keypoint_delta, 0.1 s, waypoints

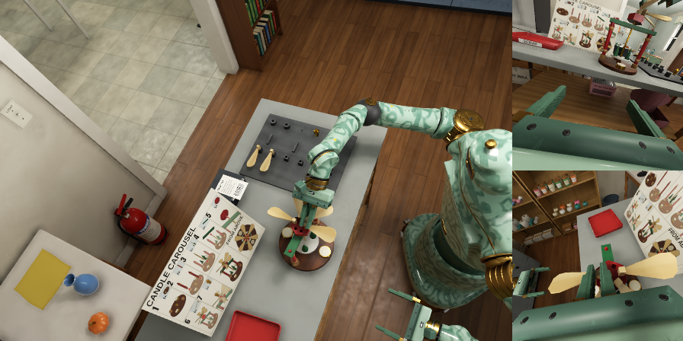R -59 1021 340, -33 62 -71, -89 4 45, 10. L 165 1247 111, -87 17 46, 46 -4 89, 110. Base. Camera 1263, -18 87 46, 98 20 0

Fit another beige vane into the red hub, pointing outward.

R499500500510500495494501501 L500501500500498501500497501 B500500500
